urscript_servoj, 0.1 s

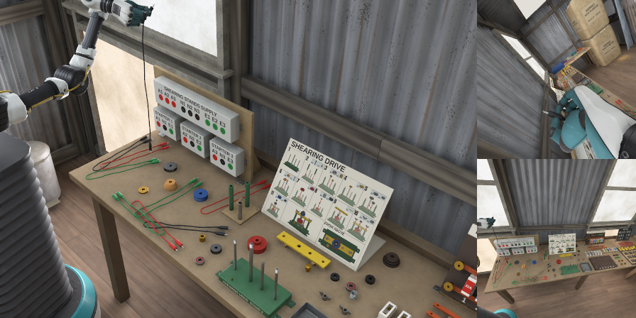R joints 81 -1 63 -76 -94 118, 577 -398 646, 71 -65 -26, -67 -74 0, 2, tips 17 34 106, 19 57 108, 7 45 63, -10 43 56, -22 42 50. Torso joints 397. Base. Camera -724 -1572 1271, 68 43 -59, 53 -85 0
servoj([1.4177, -0.0185, 1.0916, -1.3297, -1.6416, 2.0542])
rq_move(250)
set_thumb([0.017, 0.034, 0.106])
set_index([0.019, 0.057, 0.108])
set_middle([0.007, 0.045, 0.063])
set_ring([-0.010, 0.043, 0.056])
set_little([-0.022, 0.042, 0.050])
set_torso([0.397])
set_base([0.000, 0.000, 0.0000])

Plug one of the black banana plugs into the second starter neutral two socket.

servoj([1.4110, 0.0086, 1.1129, -1.3075, -1.6327, 2.0361])
rq_move(255)
set_thumb([0.019, 0.039, 0.104])
set_index([0.020, 0.051, 0.105])
set_little([-0.021, 0.041, 0.051])
